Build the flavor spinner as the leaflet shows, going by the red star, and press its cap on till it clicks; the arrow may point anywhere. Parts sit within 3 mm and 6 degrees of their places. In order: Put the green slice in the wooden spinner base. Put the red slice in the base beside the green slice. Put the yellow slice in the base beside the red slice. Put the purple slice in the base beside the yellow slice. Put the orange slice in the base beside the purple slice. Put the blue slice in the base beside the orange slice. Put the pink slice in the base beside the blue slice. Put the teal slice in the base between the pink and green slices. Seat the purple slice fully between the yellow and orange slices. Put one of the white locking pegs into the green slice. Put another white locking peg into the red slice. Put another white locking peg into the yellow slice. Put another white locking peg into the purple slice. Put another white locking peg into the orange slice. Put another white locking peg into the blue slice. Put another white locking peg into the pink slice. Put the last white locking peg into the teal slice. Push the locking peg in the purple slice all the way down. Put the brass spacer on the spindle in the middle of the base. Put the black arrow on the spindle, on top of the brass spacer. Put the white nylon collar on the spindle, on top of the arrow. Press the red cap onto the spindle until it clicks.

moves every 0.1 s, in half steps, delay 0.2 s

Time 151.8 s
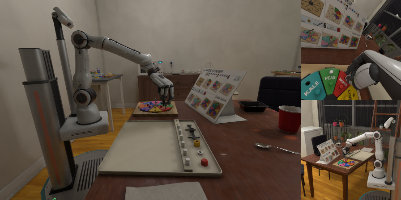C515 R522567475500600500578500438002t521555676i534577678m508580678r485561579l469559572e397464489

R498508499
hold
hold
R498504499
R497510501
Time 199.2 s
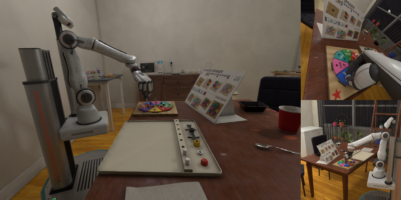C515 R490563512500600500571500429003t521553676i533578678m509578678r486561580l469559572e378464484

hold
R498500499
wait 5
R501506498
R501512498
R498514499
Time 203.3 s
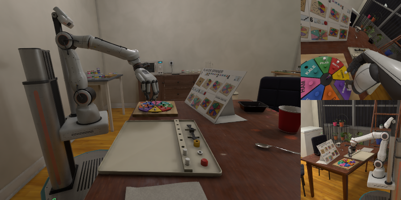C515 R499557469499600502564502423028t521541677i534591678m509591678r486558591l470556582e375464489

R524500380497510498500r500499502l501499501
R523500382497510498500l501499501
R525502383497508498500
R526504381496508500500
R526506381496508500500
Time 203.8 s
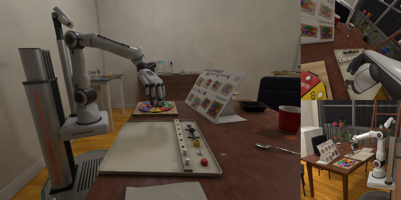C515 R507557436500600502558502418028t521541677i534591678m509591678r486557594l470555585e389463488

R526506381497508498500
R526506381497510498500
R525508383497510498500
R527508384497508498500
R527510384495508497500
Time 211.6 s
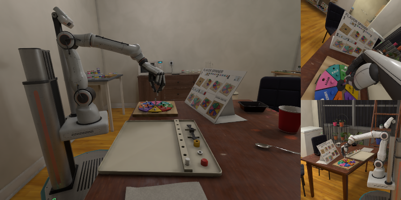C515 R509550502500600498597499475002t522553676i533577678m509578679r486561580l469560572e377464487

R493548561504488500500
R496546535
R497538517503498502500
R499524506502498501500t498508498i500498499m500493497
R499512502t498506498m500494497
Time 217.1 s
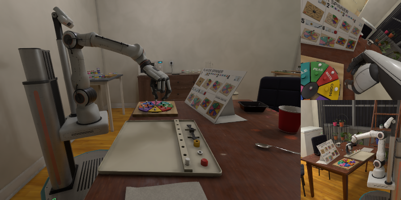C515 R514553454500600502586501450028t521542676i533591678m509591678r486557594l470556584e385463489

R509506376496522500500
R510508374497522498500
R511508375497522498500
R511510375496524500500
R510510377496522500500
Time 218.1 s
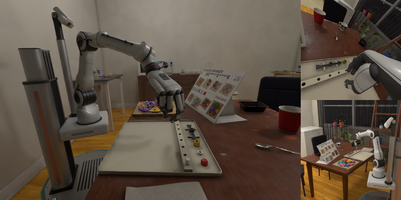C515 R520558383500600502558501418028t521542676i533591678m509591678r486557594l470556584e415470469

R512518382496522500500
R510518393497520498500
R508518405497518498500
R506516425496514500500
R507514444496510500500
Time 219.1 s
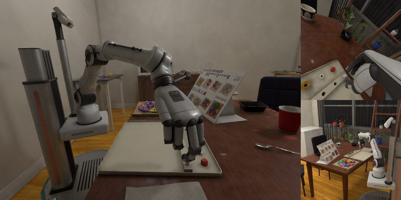C515 R523565345500600501538500407028t521542676i533591678m509591678r486557594l470556584e432489445

hold
hold
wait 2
R498496503
hold
hold
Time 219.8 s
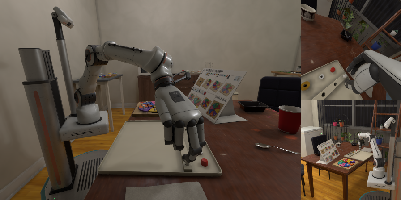C515 R523565345501600500538500407028t521542676i533591678m509591678r486557594l470556584e432489446

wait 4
R504506500
R511512501
R511520501
R506522501
R502518501
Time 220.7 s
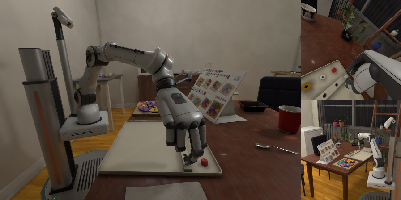C515 R525568345500600500538500407028t521542676i533591678m509591678r486557594l470556584e433490445

R499512502
R497506501
hold
hold
hold
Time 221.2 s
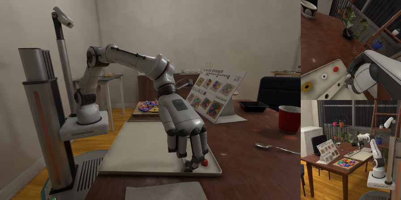C515 R526572345501600500538500407028t521542676i533591678m509591678r486557594l470556584e434491445

Rt500505500i500494500m500495500
hold
Ri500494500m500495500
Rt500504500i500494500m500495500
Rt500504500i500494500m500495500
Rt500504500i500494500m500495500
Rt500504500i500493499m500495500
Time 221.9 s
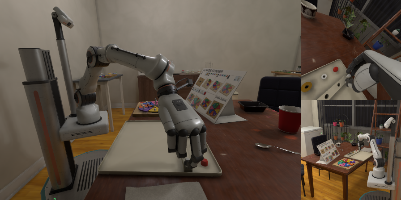C515 R526572345501600500538500407012t522549677i534582679m509583678r486557594l470556584e434491445

Rt500504500i500493499m500495500
Rt500504500i500498500m500494500
Rt500503499i499498499m500499499r500500499
Rt500506498i499497499m499498498r500500497l500500498
Rt500507497i499496498r500500496l501500496
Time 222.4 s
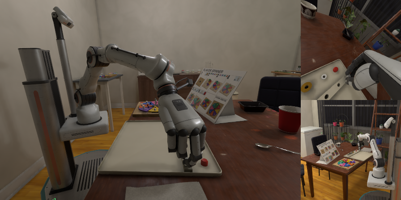C515 R526572345501600500538500407004t522552677i534577679m509578679r486557594l470556584e434491445

R499492502t500506498r500500496
R499478502t501506498i499495498m500496498r500500496l501501496
R499464506r500500496l501501496
R499456511t501507499r500500496
R498454531499496502500t501507498r499501496l500501497
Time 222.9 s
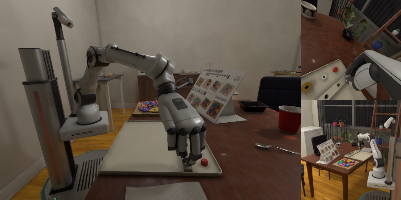C515 R526568346501600500538500407003t521553676i534576678m509578677r486557587l471557579e433490445

R498458564499490502500r499501496l500500497
R499466594500484500500r499501496l500501497
R498474612502480501500r500501497l500501497
R498480621502480501500t502508498i498495499m500496499r500502498
R497486623502480501500t502509497i498494498m500495498r500502498l500501498
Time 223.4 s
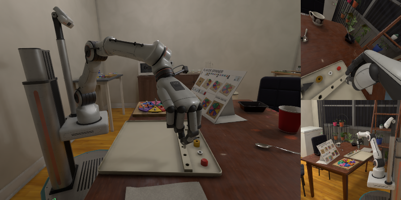C515 R526558365500600499548499412003t521553676i534576678m509578677r486558582l470558574e426479457

R497490623502480501500
R498492621502480501500r499502499
R499494624504478500500
R499494626504478500500
R497496623503480502500
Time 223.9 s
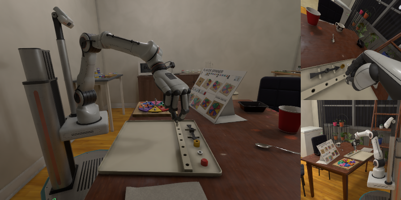C515 R525555399501600499564499423002t521553676i534576678m509578678r486561580l469559572e413469473

R499498624503480502500
R500500622502480501500
R500500622502480501500
R500502622503480502500
R500504622504478500500
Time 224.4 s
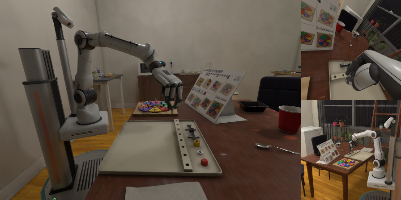C515 R525555432500600498577499437002t521553676i534576678m509578678r485561580l469559572e402465484

R499504624504478500500
R499504624503480502500
R499506624503480502500
R500508622503478499500
R500508622503478499500
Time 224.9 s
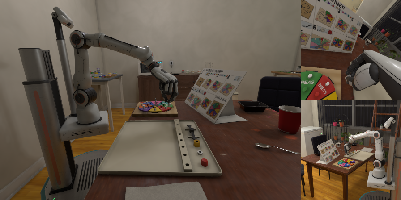C515 R525556463500600499587499451002t521553676i534576678m509578678r485561580l469559572e394464488

R500510622503480502500
R502512614503482502500
R502512602504482500500
R500512585504484500500
R499514566503488499500
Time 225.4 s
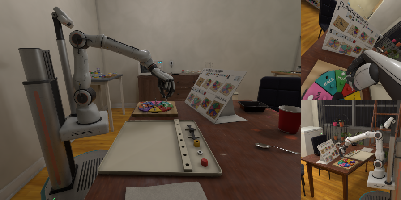C515 R525559498500600499595500470002t521553676i534576678m509578678r485561580l469559572e394464490

R501514547503492499500
R500516525
R500512512
hold
hold
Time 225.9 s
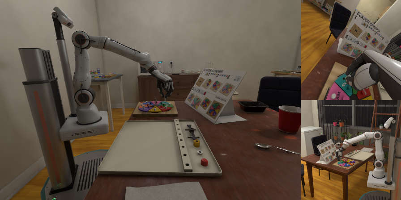C515 R525563509500600499597500476002t521553676i534576678m509578678r485561580l469559572e396464491

hold
hold
R499500497
hold
R499500497
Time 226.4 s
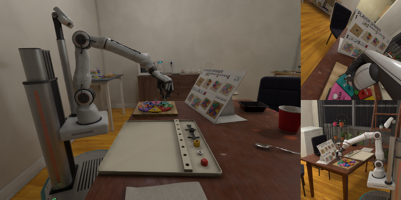C515 R525564509500600500597500476002t521553676i534576678m509578678r485561580l469559572e396464491

hold
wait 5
R499504497
R499510495
R498514496
R498514499
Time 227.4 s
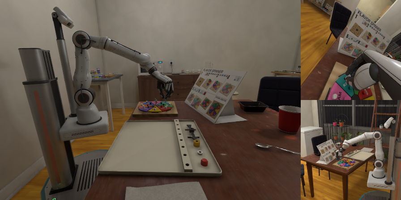C515 R525565508500600500597500476002t521553676i534576678m509578678r485561580l469559572e397464491

R500514500
R500512500
R498508499
hold
hold
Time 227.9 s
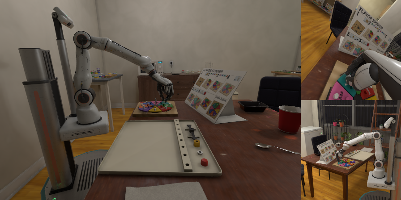C515 R525569508500600500597500476002t521553676i534576678m509578678r485561580l469559572e398464491

hold
R500504496
R499508495
R499510495
R499508497
hold
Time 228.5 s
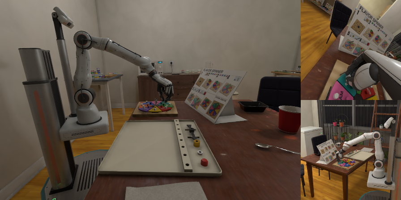C515 R525570508500600500597500476002t521553676i534576678m509578678r485561580l469559572e399464491

hold
hold
R499500497t501505499i499497499m500498499
Rt500501500i500499500m500499500
Rt500499500i500501500m500501500
Rt500498500i500502500m500502500
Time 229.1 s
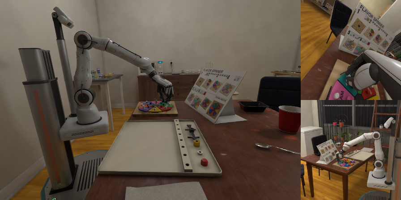C515 R525571508500600500597500476003t521553676i534576678m509578678r485561580l469559572e399464491

Rt500498500i500503500m500503500
Rt500497500i500503500m500503500
Rt500492500i501512500m500509500r500499502l501498504
Rt500490500i501515499m500510500r500497509l500498505
Rt500494500i500515499r500499507l501498509
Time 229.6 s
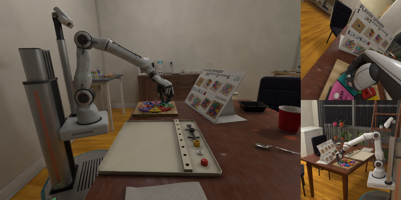C515 R525571508500600500597500476010t521549676i534580678m509582678r485561580l469559572e399464491

Ri499505500r500499504l501498506
Ri499499501r500500503l500500504
Ri500496501r500500503l500500502
R498490499r500500503l501500503
R498478499i500499500r500500503l501500502
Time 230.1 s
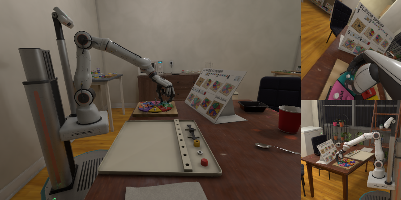C515 R525571508500600500597500476029t521542676i534593678m509591678r486558589l469556581e399464491

R493460496500504500500l501500502
R484442488500510500500r500499502l501499501
R464438470500524500500
R439448449500540500500r500499501
R424464436499552502500
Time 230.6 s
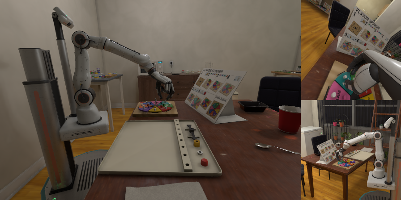C515 R521560504501600500594500467028t521542676i534591678m509591678r486558593l470555585e391463490

R420480431499558502500
R416492429499560502500
R418500430498558503500
R423506433497554505500
R431512440497550505500
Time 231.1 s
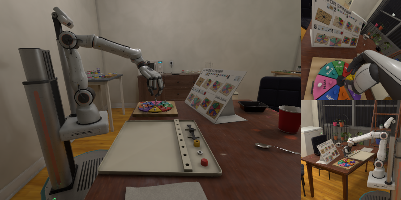C515 R501554488502600502569500427028t521542676i534591678m509591678r486557593l470555585e375464486

R443518451497542505500
R455524463498532503500
R467526472498522503500
R482522483498512503500
R494514494498506503500
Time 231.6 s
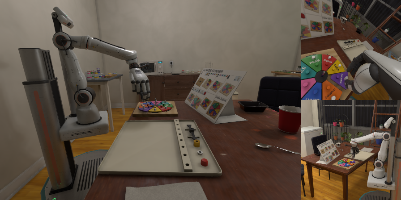C515 R485559475501600501535501406028t521542676i534591678m509591678r486557593l470555585e370465486

R498508499
hold
hold
hold
hold
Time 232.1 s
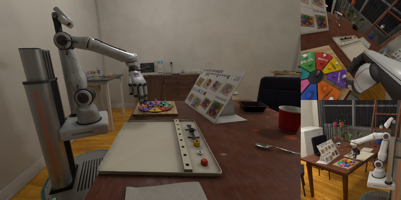C515 R484561473500600500532500405028t521542676i534591678m509591678r486557593l470555585e372465486

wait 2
R506506501
R513514501
R513522501
R507524499
R502520501
R500514500
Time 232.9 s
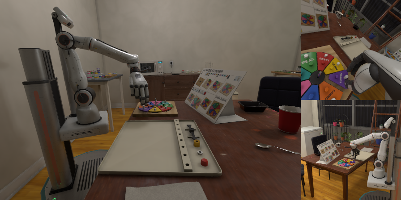C515 R486566473499600500532500405028t521542676i534591678m509591678r486557593l470555585e376464487

R500508500
hold
hold
hold
Rt500504500i500494500m500495500
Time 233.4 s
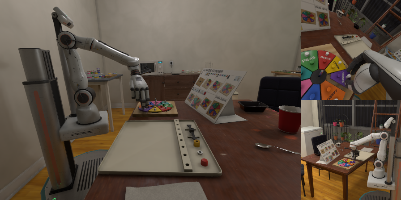C515 R486568474500600500532500405028t521542676i534591678m509591678r486557593l470555585e377464487

hold
Ri500494500m500495500
Rt500503501i500494500m500495500
Rt500503501i500494500m500495500
Rt500504500i500494500m500495500
Rt500506500i500494500m500495500
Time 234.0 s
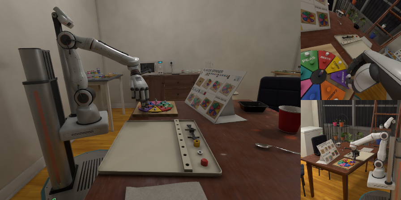C515 R486568474500600500532500405016t521546677i534583678m509584678r486557593l470555585e377464487

Rt500506500i500494500m500495500
Rt500505500i500495500m500494500
Rt500503499i499497499m500498499
Rt500507497i499497498m500498498r500500499l500501498
Rt501510496i499496498m500497497r500500496l501500496
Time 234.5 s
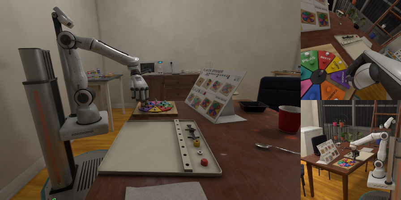C515 R486568474500600500532500405004t522551678i534575679m509578679r486557593l470555585e377464487

Rl501501496
Rm499495498r500500496l501501496
Rt500509498i498495498m499494498r500500496l501501496
Rr500501496
Rr500501496l500501497
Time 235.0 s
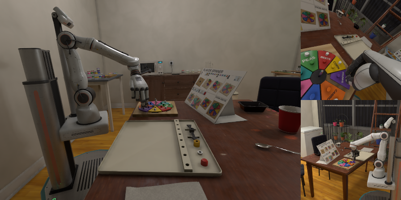C515 R486568474500600500532500405002t522553676i534575678m509579678r486557588l470556580e377464487

Rr500501496l500501497
R501498503t501510497r500501496l500501497
R502498508m500494497r500501496l500501497
R504498509
R504500509r499502498l500501498
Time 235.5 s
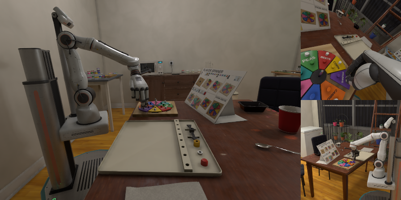C515 R486568474500600500532500405002t521553677i534575678m509578678r486558582l470558574e377464487

R506500510
R506500510
R503500506
R502498504
R502498501
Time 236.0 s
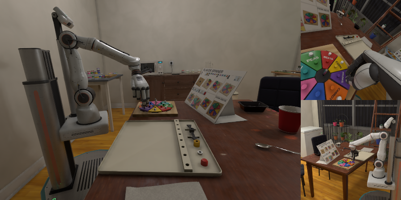C515 R488568477500600500532500405002t522553677i534575678m509578678r486560580l469559572e379464487

hold
hold
hold
hold
hold
R498504499
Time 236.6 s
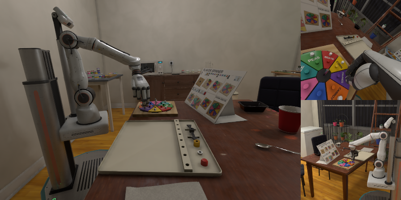C515 R488567477500600500532500405002t522553677i534575678m509578678r486560580l469559572e379464487

R498508496
R499510497
R500512500
R500512500
R498510499
hold
